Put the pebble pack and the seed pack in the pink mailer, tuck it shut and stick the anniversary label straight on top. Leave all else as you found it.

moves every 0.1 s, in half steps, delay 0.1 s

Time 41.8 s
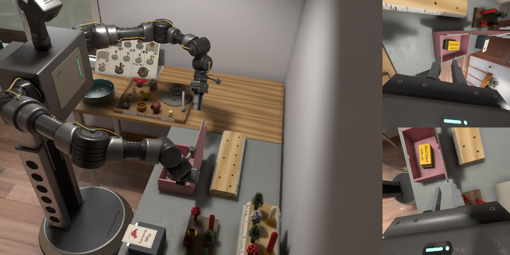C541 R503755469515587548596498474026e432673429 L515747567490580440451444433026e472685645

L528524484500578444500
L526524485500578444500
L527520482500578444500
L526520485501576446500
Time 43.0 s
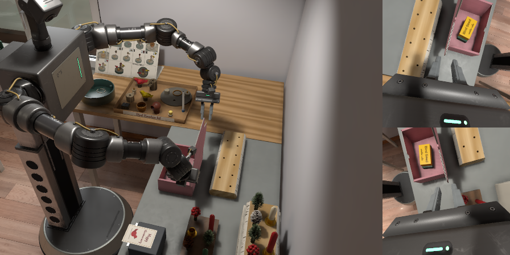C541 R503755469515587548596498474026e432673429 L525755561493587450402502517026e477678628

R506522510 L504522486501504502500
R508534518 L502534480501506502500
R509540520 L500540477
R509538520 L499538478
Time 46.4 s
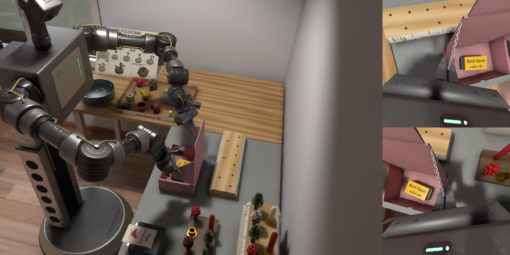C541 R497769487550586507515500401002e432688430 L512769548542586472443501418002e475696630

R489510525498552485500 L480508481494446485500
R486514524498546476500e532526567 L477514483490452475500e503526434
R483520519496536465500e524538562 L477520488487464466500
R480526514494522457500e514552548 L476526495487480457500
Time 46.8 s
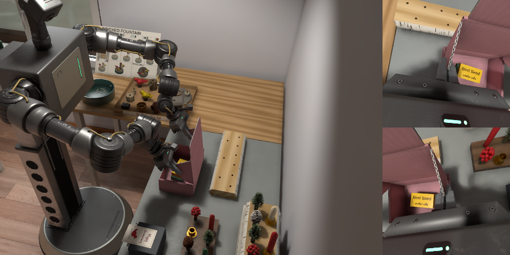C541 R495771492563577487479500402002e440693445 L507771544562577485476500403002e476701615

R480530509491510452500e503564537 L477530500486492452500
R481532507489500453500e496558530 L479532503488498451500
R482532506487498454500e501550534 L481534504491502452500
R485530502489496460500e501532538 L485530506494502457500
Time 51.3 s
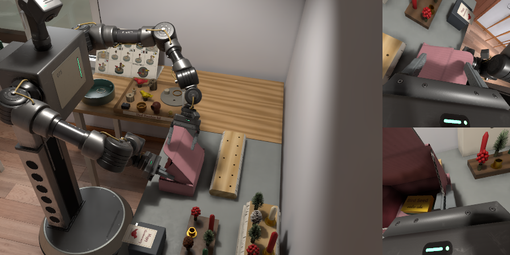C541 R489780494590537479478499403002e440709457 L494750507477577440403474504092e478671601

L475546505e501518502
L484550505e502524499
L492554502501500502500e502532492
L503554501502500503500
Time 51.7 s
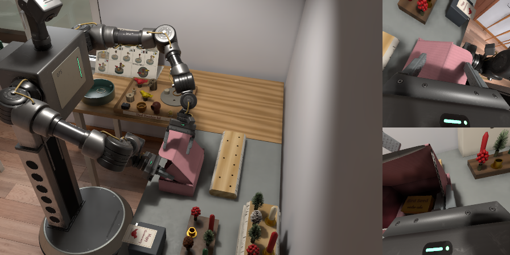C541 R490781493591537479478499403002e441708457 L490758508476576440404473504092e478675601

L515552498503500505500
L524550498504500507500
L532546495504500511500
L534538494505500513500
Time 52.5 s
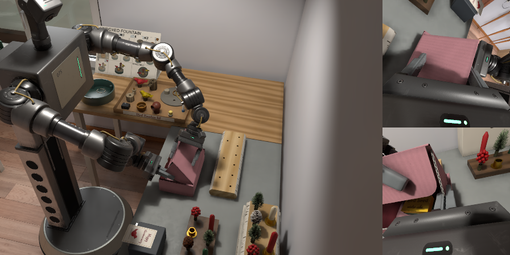C541 R490780493590538479477499403002e441708457 L497770506465574443409460504093e475688588

hold
L503504501502498499500
hold
hold
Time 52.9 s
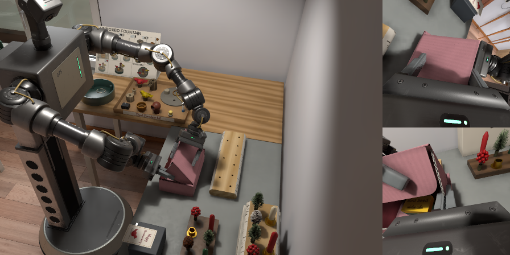C541 R490780493590538479477499403002e441708457 L497770506464574443409459504093e475689587

R498498501502500499512
hold
hold
hold
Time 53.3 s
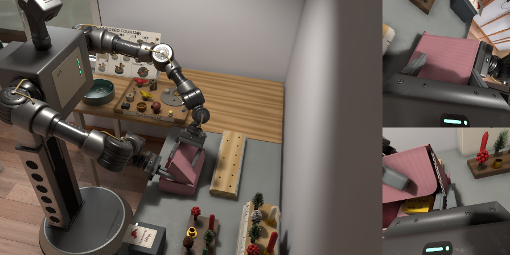C541 R490780494590538479477500403012e441708457 L497770506465574443409460504093e475689587

R497500499
R484498505
R464496509
R447492512
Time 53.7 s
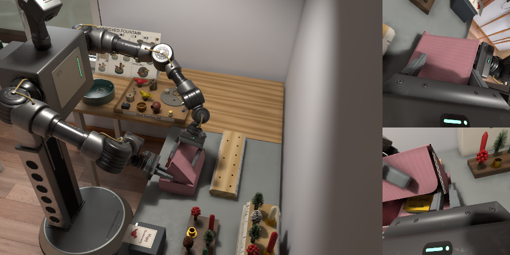C541 R486780495590538479477500403014e438713454 L497770506465574443409460504093e475689587

R438490508503500501500e449562448
R439492487514506508500e449536432
R443498461529514518500e441518409
R439504431544520528500e417510379 L499510503499498491500
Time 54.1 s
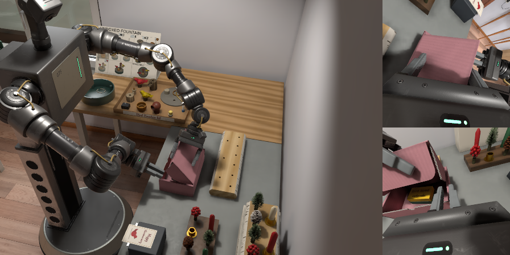C541 R475778493587545479473507404014e427721440 L497770506465574443409460504093e475689587

R433508416554522534512e387510364 L495516503498498480500
R444504426547518526500e398496388 L491518505497498479500
R462502450532512516500e449470428 L493514504497498483500
R479502471521506509500e503436461 L493512504498500489500
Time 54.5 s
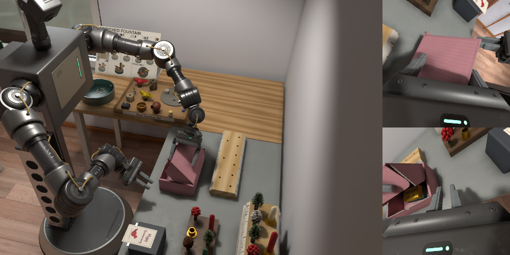C541 R465779480576563484459527413025e412723422 L496772506473576441405470505093e476687592

R483504475518504508500e535394477 L496512505498500489500
R482506473518506508500e555370487 L498512504498498489500
R479506464518508508500e541372488 L498512504498498489500
R475506461519508510500e504410475 L496512505498498489500
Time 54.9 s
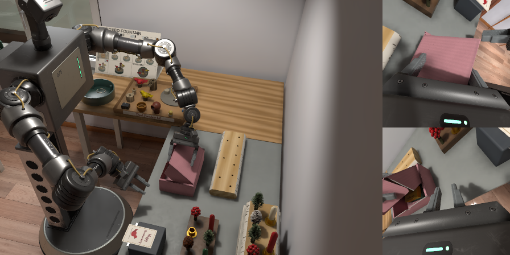C541 R461780475572568490455536418026e416705416 L495773507479577440403478505093e477687595

R473508458521506509500e452462449 L496514505499500487500
R474508455524508505500e409508430 L496516505498500485500
R475506452524508502500e389526428 L495516503498498485500
R476504454525508499500e387526436 L495516503498498485500
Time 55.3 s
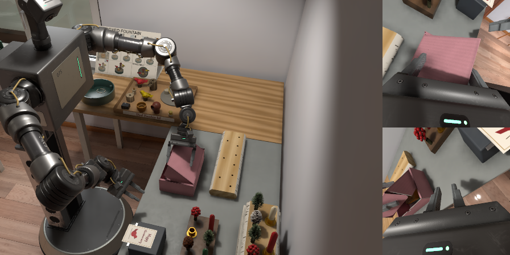C541 R455781466569573497448546428026e405696405 L494775507487577438401488506093e477687598

R471506445531510498500e366528439 L495518503496498481500
R461512423540514493500e328530438 L493526504494500473500
R450516397545520486500e314520446 L490528506493500472500
R447514383547522478500e336502463 L483526507496498477500
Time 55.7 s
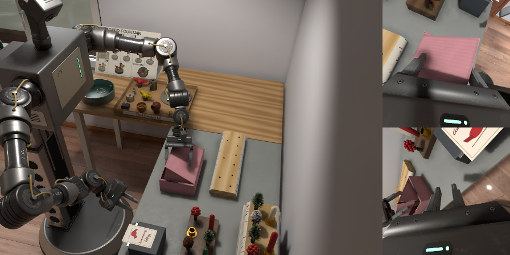C541 R450783455570571507445561443026e385700396 L493778507498576435400502506093e478688601

R450512386548522470500e375496480 L479520508e497524518
R451510392549520460500e411508494 L475520510502498503500e497526515
R459506408549518453500 L477524509505500516500
R471500434547514445500 L481526507506500527500
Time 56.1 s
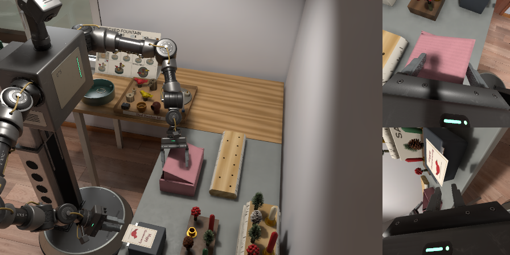C541 R439785431587546516457588478026e357702392 L489781508503576435400509505093e477692604

R484496463544508445500 L489520504506500531500
R493492488535504452500 L494516501506500527500
R501492502525504467500e501570530 L495512503505500520500
hold
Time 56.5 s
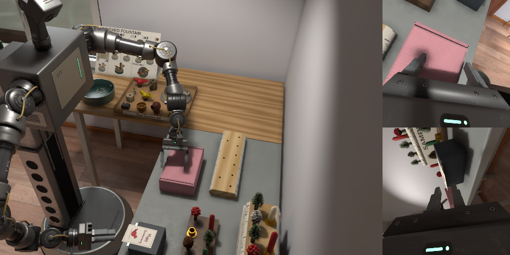C541 R437784426597514520486599501026e357717397 L488784509492577437400493505093e477694602

R502500503
hold
L497508502
hold
hold
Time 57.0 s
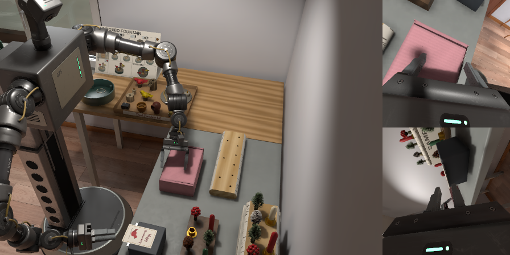C541 R437784426598511519488599503026e356719398 L487784509491577437400492505093e477694602

hold
R518502503 L497494502502500503506
R536504507e503512505 L497480502502500503460
R547504510 L498460501502500503460
R545504511500500500500 L504450502501500502460
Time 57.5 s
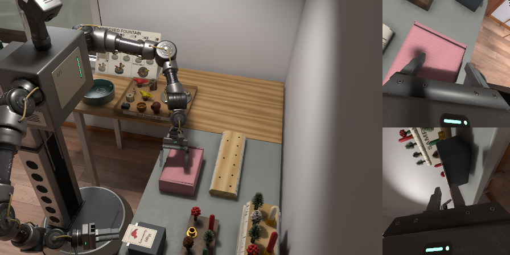C541 R442784427598511519488599503026e357721398 L487780509490577438401491505096e477691603

R538504510 L517458513502504499460
R532502507500500500474 L529476527502506496460
R518502503 L540486537503508494460
L541488539503510494460
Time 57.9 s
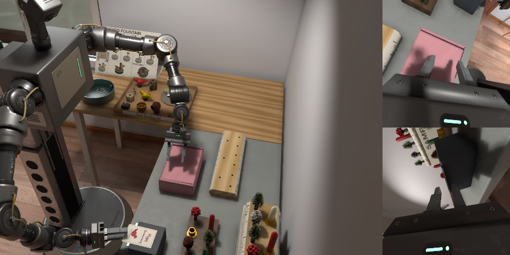C541 R448785429598511519488599503026e360722399 L491775512489578439401492507045e478687605

L543486538503510494462
L542486536504510495500
L542486536504508495500
L542488536503508494500
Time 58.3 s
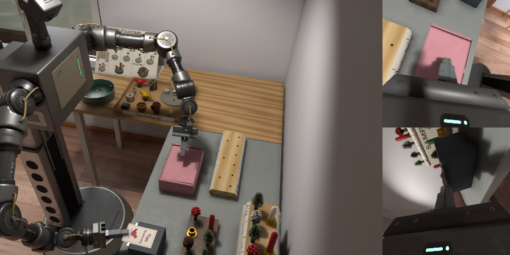C541 R449785429598511519488599503000e361722399 L499772519488580441401496514000e478683607

L542488536501510495500
L540488537501510495500
L534488531502508496500
L525492523502504496500
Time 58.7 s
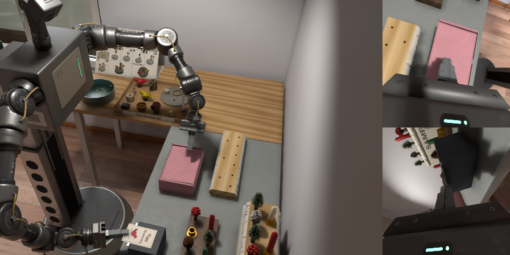C541 R449785429597511519488599503000e361722399 L507769527488581443402500520000e478680609

L511496512
hold
hold
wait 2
R494492501
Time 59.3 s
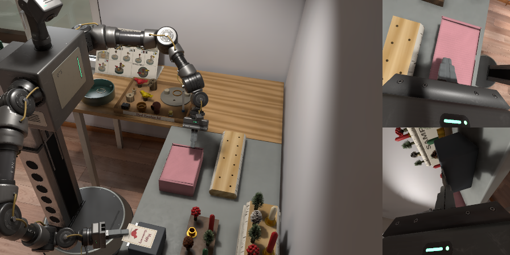C541 R449785429597511519488599503000e361722399 L509769528488582444402500521000e478679609

R490484503
R486478504
R486472504
R486470504 L500500500
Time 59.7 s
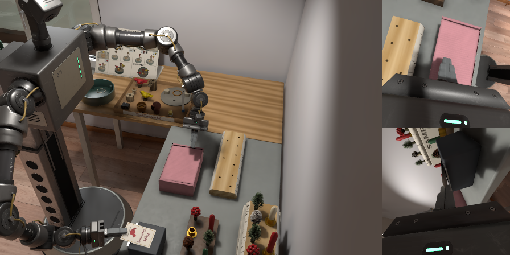C541 R447782429598511519488599503000e359719398 L509769528488582444402500521000e479679609

R487470510
R498472529499498498500
R515476554
R534480582e534520511
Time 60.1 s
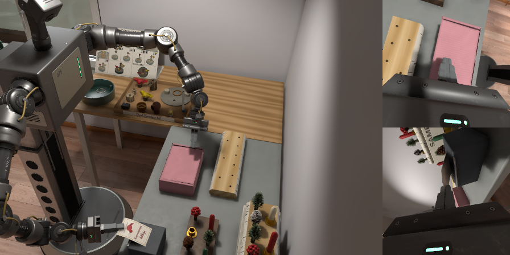C541 R445777431598511519488599503000e357716396 L509769528488582444402500521000e478679609

R547484605e549536520
R554490617500498500500e559548531
R557492619e561556538
R556494618499498498500e564560546
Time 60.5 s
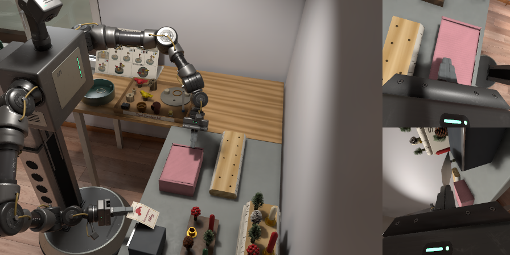C541 R454774452597511520489599503000e368725402 L509769528488582444402500521000e479679609

R556496618501498497500e566562554
R556498618e568560562
R556498618e569558568
R554498619500498500500e569556576
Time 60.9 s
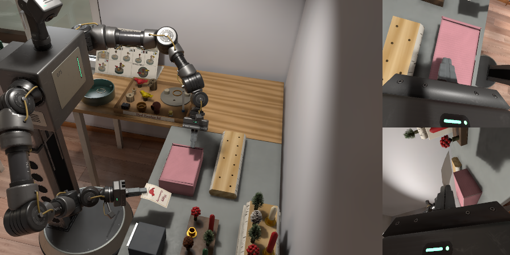C541 R464773472597509521490599503000e377734410 L509769528488582444402500521000e478679609

R554498619e568554581
R554500619e566550587
R554502619e564546595
R554502617e559540598
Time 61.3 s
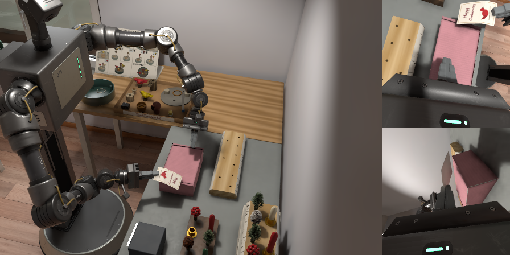C541 R476773498597509522490599503000e394747430 L509769528488582444402500521000e479679609

R552502613e554532598
R542502596
R532500572
R516500539
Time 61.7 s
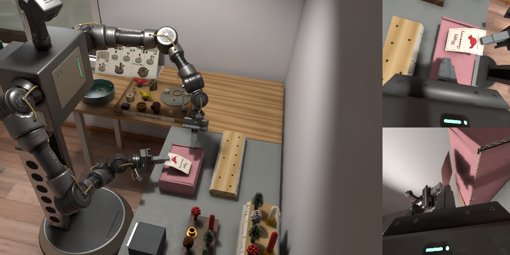C541 R485774516597509522490599503000e401751444 L509769528488582444402500521000e479679609

hold
hold
hold
hold
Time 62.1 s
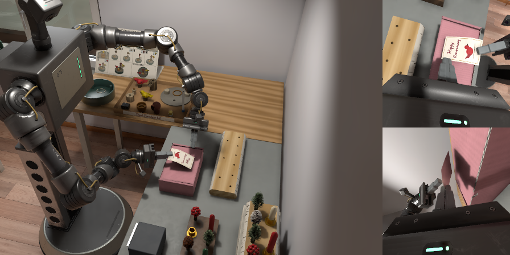C541 R487774521597509522490599503000e403752449 L509769528488582444402500521000e478679609

R501512502499500503500 L498508489500502500500
R503526501501500506500 L498516476
R503534501502500508500 L494526462
R503532498502500508500 L493530456
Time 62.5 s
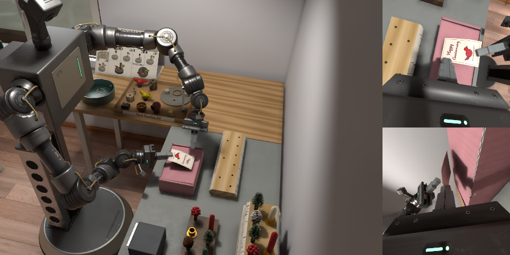C541 R487776521597511522488599503000e403753449 L509770526488582444402500522000e478680607

R502528499501500506500 L493532456
R501522502500500504500 L493536460
L495536468
L494538478
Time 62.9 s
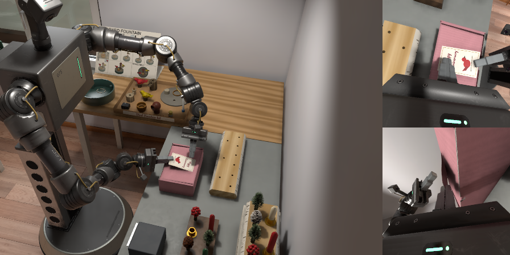C541 R488782521596515522484599504000e402753450 L507778517487582444402500522000e477688597

L496532486
L500528496
R500500500 L500522500
L501518502
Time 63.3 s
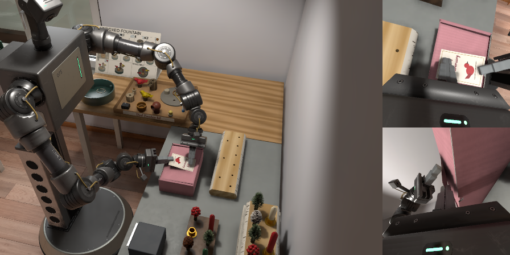C541 R487782521596515522484599504000e402753450 L507784515488582444402500522000e476693594

L500512500
hold
hold
R500498500501500502510
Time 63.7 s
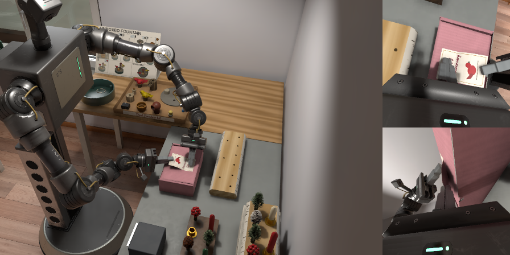C541 R488782521596515522484599504000e402753450 L507784515488582444402500522000e476693594

R500494500
R500494500
R497498499e504496500
R485500502e498502501
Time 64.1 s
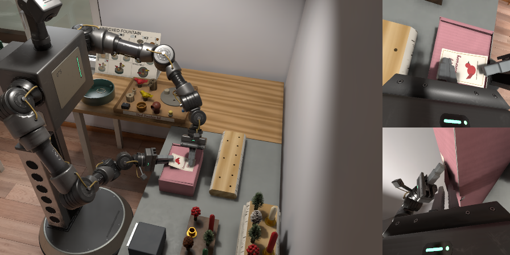C541 R487781522596516522483598504010e402753449 L507784515488582443402500522000e476693594

R471498505e489508502
R455496503e477514497
R445490497e471512489 L500508500
R441484486e467508480 L500498500
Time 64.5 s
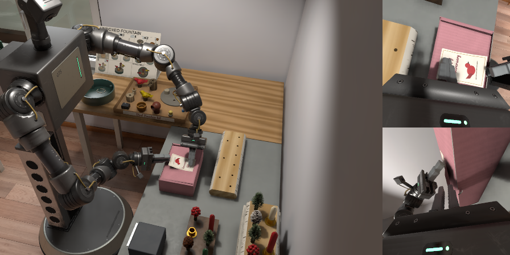C541 R482780522596516522483598504010e400754449 L507784515488582443402500522000e476693594

R445478472e468502468 L496490500
R455474459e471494457 L479484503
R466470448499500498540e476486449 L459484510
R473470444499500498540e477478444 L451496512
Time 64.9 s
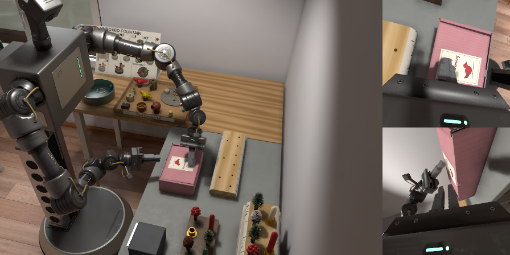C541 R472777517596516522482598504010e394755443 L506783515488582444402500522000e477691595

R474470443499500498540e479474443 L459508512
R476470442502500499534 L475520505
R478472441 L489526502
R482476448 L497518499
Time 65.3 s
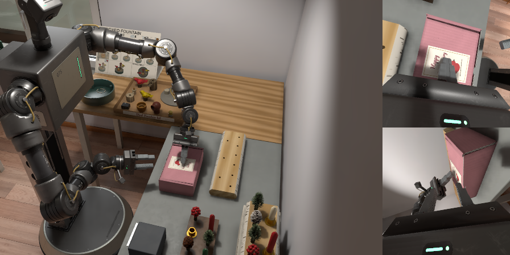C541 R466771507596516522483599504054e390750432 L498784517488582444402500522000e477690601

R484482461 L498510501
R491490477 L498500501
L494490501
L477484504
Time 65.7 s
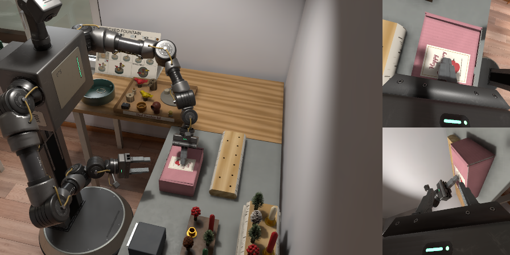C541 R463767499596515522483598504060e386746424 L498785517488582444402500522000e477690601

R500498500 L459484510
L451496512
L458508511
L473520506
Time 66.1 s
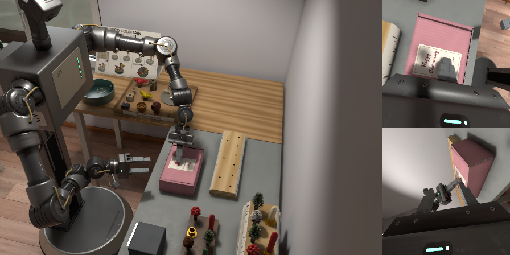C541 R463767498596515522483599504060e386746424 L492783518488582444402501522000e478688604

L489526502
L498518501
L500512500
hold
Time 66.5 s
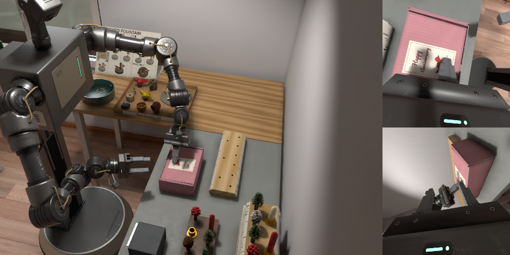C541 R463767499596515522483599504060e386746424 L488785519488582443402501522000e478690606

hold
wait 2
R504502500
hold
hold
